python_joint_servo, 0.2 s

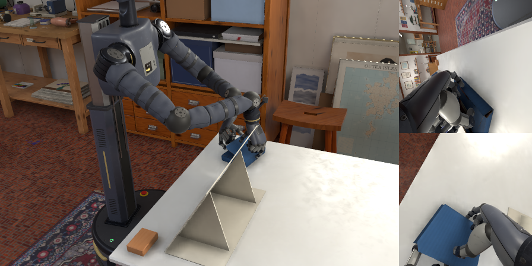R joints 60 17 -69 72 53 -89 73, 561 -59 796, -47 20 -86, 79 -34 -52, 51, tips 15 2 124, 15 92 125, 6 43 74, -10 40 66, -21 39 59. L joints 35 28 -58 96 70 -54 -105, 493 -10 773, 61 -34 -72, 64 74 19, 38, tips 16 -11 115, 15 -84 116, 6 -43 74, -10 -40 66, -21 -40 60. Torso joints 672. Base. Camera 830 -1519 1666, -28 84 -47, 96 29 -4
right.servo_j([1.043, 0.294, -1.203, 1.264, 0.933, -1.561, 1.277])
right.gripper.move(0.051)
right.move_thumb(0.015, 0.002, 0.124)
right.move_index(0.015, 0.092, 0.125)
right.move_middle(0.006, 0.043, 0.074)
right.move_ring(-0.010, 0.040, 0.066)
right.move_little(-0.021, 0.039, 0.059)
left.servo_j([0.611, 0.487, -1.008, 1.684, 1.223, -0.942, -1.827])
left.gripper.move(0.038)
left.move_thumb(0.016, -0.011, 0.115)
left.move_index(0.015, -0.084, 0.116)
left.move_middle(0.006, -0.043, 0.074)
left.move_ring(-0.010, -0.040, 0.066)
left.move_little(-0.021, -0.040, 0.060)
torso.move(0.672)
base.move(0.000, 0.000, 0.000)

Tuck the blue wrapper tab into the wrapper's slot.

right.servo_j([1.033, 0.309, -1.226, 1.326, 0.872, -1.551, 1.329])
right.gripper.move(0.050)
right.move_index(0.015, 0.089, 0.126)
right.move_middle(0.006, 0.043, 0.075)
right.move_little(-0.022, 0.039, 0.059)
left.servo_j([0.560, 0.492, -1.009, 1.762, 1.012, -0.902, -1.596])
left.gripper.move(0.035)
left.move_thumb(0.022, -0.013, 0.115)
left.move_middle(0.006, -0.044, 0.074)
left.move_little(-0.021, -0.039, 0.060)
